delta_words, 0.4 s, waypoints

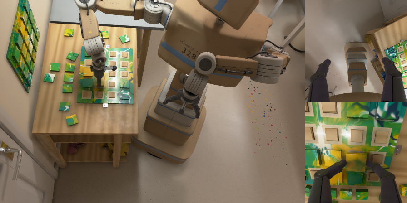R -107 1283 735, -1 100 0, 5 0 -100, 45, tips 0 -31 146, 0 30 146. L 264 1032 481, 0 100 0, -92 0 38, 126, tips 0 75 146, 0 -74 147. Base. Camera 1328, 12 89 44, 99 -14 0

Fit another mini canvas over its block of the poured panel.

R down 11 away 1 tipaway 0 close 15t500512497i500483496 L right 0 tipaway 0 B500500500
